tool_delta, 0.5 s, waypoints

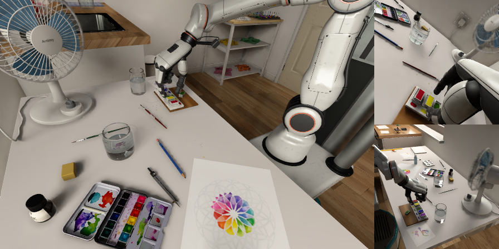R -41 376 672, 0 100 0, -87 0 -49, 21, tips 21 37 176, 22 97 178, 9 63 102, -14 58 89, -31 57 82. Base. Camera 436, 4 63 77, 100 -7 0

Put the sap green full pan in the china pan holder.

R469427512499501432501t500500500i499499500m500499503r500499506l500499503 B500500500
